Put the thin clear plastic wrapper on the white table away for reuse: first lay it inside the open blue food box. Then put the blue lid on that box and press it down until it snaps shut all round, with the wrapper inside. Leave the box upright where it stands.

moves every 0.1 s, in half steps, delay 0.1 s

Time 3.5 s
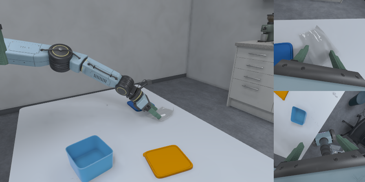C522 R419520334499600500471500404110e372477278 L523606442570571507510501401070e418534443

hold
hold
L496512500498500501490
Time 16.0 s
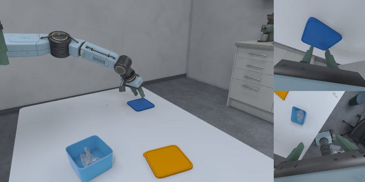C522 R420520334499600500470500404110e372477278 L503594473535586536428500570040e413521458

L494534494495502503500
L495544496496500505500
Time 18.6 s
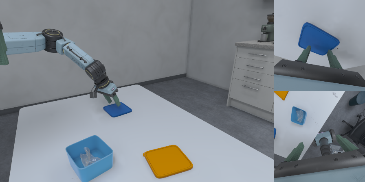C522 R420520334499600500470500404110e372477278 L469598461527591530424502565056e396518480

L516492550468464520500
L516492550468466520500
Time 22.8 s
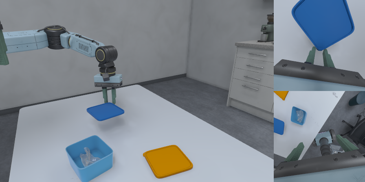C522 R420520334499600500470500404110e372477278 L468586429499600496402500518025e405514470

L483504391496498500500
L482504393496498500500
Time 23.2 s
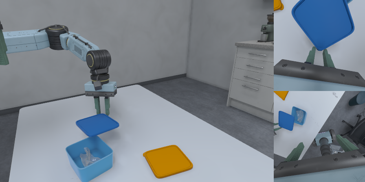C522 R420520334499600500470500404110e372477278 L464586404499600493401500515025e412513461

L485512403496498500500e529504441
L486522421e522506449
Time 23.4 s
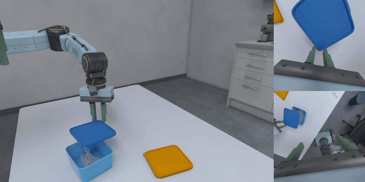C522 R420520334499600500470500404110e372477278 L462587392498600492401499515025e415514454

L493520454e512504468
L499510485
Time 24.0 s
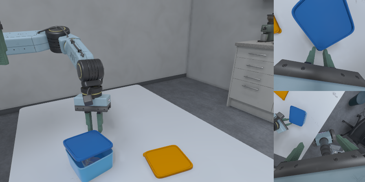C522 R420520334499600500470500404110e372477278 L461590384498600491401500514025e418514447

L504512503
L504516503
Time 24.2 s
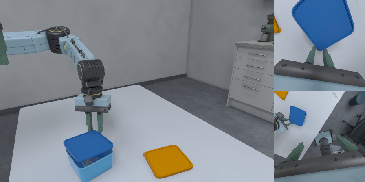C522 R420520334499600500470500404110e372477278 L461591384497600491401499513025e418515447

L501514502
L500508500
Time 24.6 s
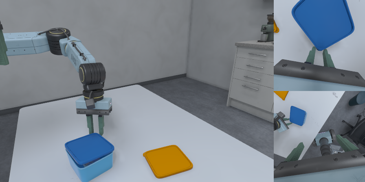C522 R420520334499600500471500404110e372477278 L461593385497600491401499513025e419516446

L505500493
hold
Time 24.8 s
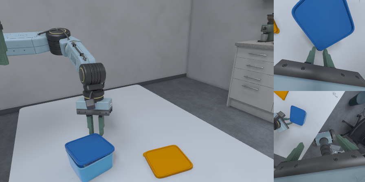C522 R420520334499600500471500404110e372477278 L462593384497600491401499513025e419516445

L502500499
L500500500502500504500
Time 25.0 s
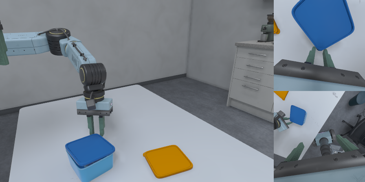C522 R420520334499600500471500404110e372477278 L462593384497600491401499513025e419517445

L498500501506500506500
L498498501506500506500
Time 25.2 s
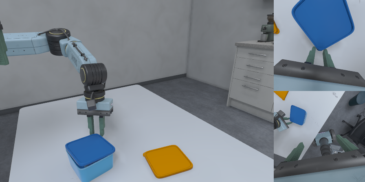C522 R420520334499600500471500404110e372477278 L462593384496600492401497513025e419517444

L497498499505500504500
L495500496504500503500
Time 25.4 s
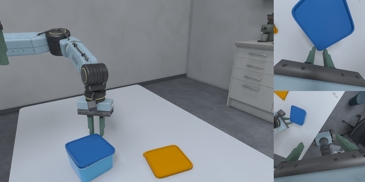C522 R420520334499600500470500404110e372477278 L462593384493600494401494513025e420517443

L494500494
L495500496504500498500
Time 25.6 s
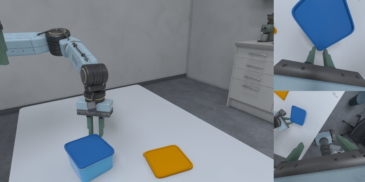C522 R420520334499600500471500404110e372477278 L461593383493600495401494513025e420517442

L497500499504500495500
L500500500504500495500
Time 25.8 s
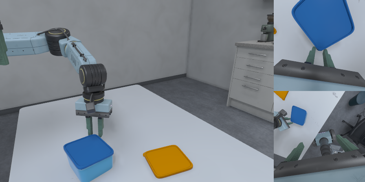C522 R420520334499600500470500404110e372477278 L461593383493600496401494513025e420516441

L500500500504500495500
L500500500504500495500
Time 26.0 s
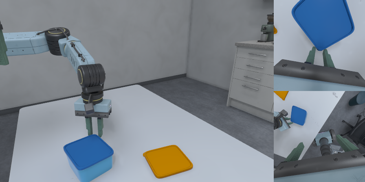C522 R420520334499600500470500404110e372477278 L461593383496600498401496513025e420516441

L500500500504500495500
L500500500503500496500
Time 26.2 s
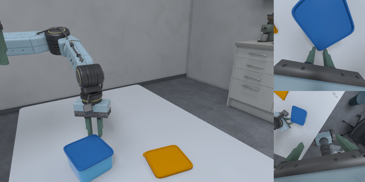C522 R420520334499600500470500404110e372477278 L461593383498600500401498513025e420515441

hold
hold
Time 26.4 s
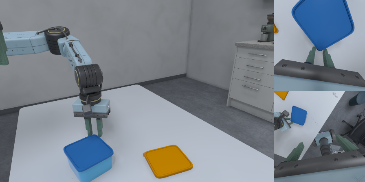C522 R420520334499600500470500404110e372477278 L461593383499600501401499513025e420515440

L500498500500500500517
L499494498
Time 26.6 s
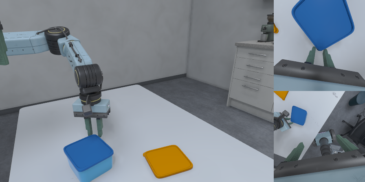C522 R420520334499600500470500404110e372477278 L461593383499600501401499513027e420515441

L499474489
L499458478
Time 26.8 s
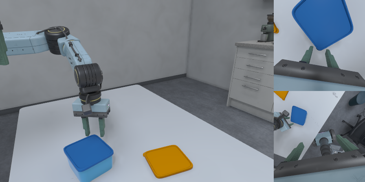C522 R420520334499600500470500404110e372477278 L460592382499600501401499513042e420515441

L497470449
L495494425499500498500e511494441
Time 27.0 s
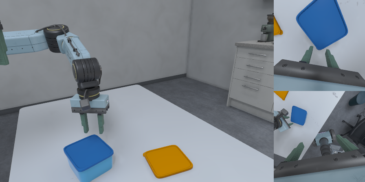C522 R420520334499600500470500404110e372477278 L461587379499600501401499513042e420513439

L496508418
L497510428
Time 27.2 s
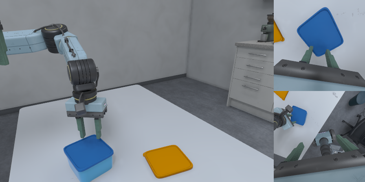C522 R420520334499600500470500404110e372478278 L460587370500600500401500513042e422512433

L497520456
L499526485
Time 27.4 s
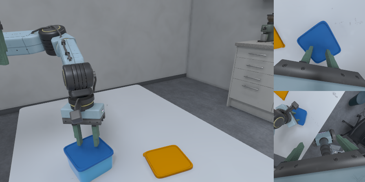C522 R420520334499600500471500404110e372478278 L460589363500600500401500513042e423513426

L501518497
hold
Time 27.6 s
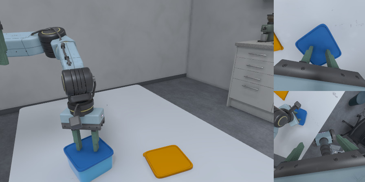C522 R420520334499600500470500404110e372478278 L459591362500600500401500513042e423515424

hold
hold
L500516500
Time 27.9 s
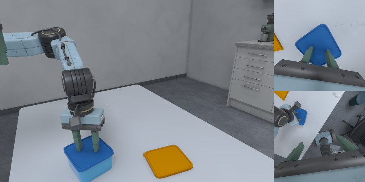C522 R420520334499600500470500404110e372478278 L459591362500600500401500513042e423516423

L500526500
L500534500
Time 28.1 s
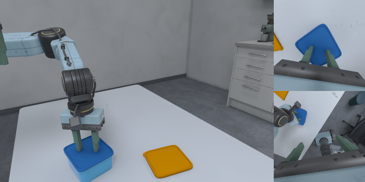C522 R419520334499600500470500404110e372478278 L460591362500600500401500513042e423516423

L500540500
L500540500
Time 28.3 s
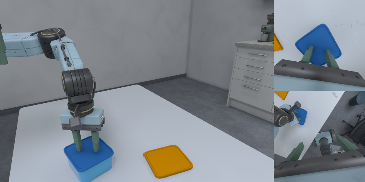C522 R419520334500600500470500404110e372477278 L459592362500600500401500513042e423516423

hold
L500534500
L500524500
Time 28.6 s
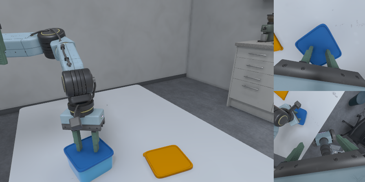C522 R419520334500600500471500404110e372478278 L460592362500600500401500513042e423516423

L500516500
L500508500e500496500
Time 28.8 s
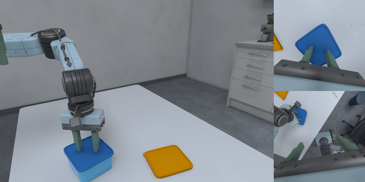C522 R419520334499600500470500404110e372478278 L460592362500600500401500513042e423516423

L500506500
hold
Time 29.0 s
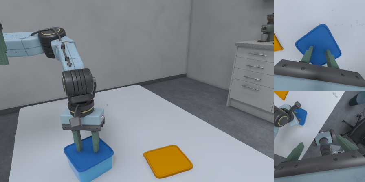C522 R420520334499600500470500404110e372478278 L460592362500600500401500513042e423516423

hold
L498492501500500500528
L498472501
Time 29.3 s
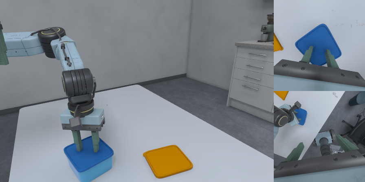C522 R420520334499600500470500404110e372477278 L460592362500600500401500513042e423515423

L495444503
L488424507
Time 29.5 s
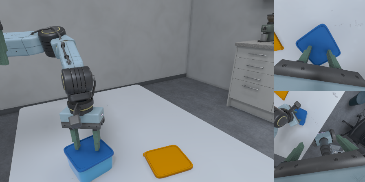C522 R420520334499600500471500404110e372477278 L459590362499600500401499513052e423514424

L467422516e491450537
L446430527
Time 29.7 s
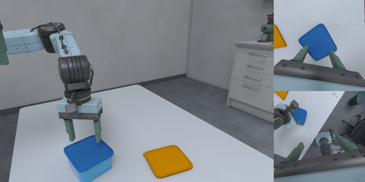C522 R420520334499600500471500404110e372477278 L458581362500600500401500513070e422510426

L434438534
L436444533
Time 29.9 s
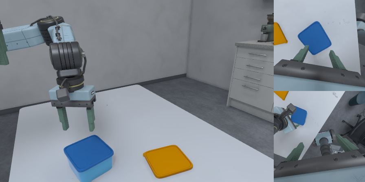C522 R420520334499600500471500404110e372477278 L453573365500600500401500513070e421504432

L460468519
L487490505
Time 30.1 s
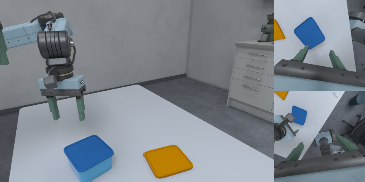C522 R420520334499600500470500404110e372477278 L445566369500600500401500513070e419501438

hold
hold
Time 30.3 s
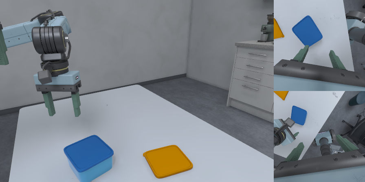C522 R420520334499600500470500404110e372477278 L444565370500600500401500513070e419500439

hold
hold
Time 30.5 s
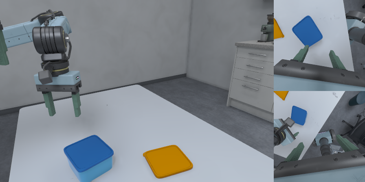C522 R420520334499600500470500404110e372477278 L444565369500600500401500513070e419500439

hold
hold
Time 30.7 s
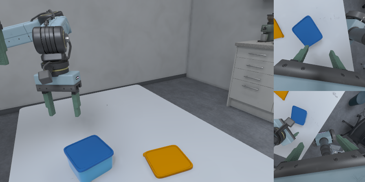C522 R420520334499600500470500404110e372477278 L444565369500600500401500513070e419500439

hold
hold
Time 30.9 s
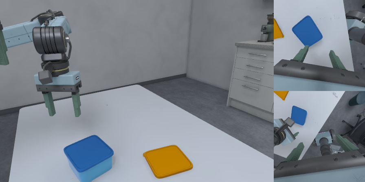C522 R420520334499600500471500404110e372477278 L444565369500600500401500513070e419500439

hold
hold
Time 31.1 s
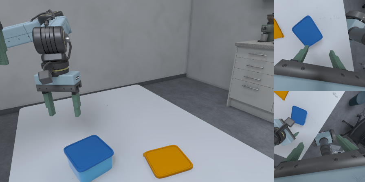C522 R420520334499600500471500404110e372477278 L444565369500600500401500513070e419500439

done
